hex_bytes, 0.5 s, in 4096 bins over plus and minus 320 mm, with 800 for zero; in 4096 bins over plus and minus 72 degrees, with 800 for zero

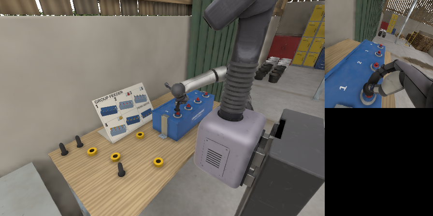R 99 467 865, -29 86 41, 83 1 56, 18, tips 13 21 105, 20 51 106, 6 50 106, -8 34 53. Base. Camera 713, 0 50 86, 100 0 0

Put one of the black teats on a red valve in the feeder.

7B880184B8027C9802F63800800800800800800800800800800800800800800800
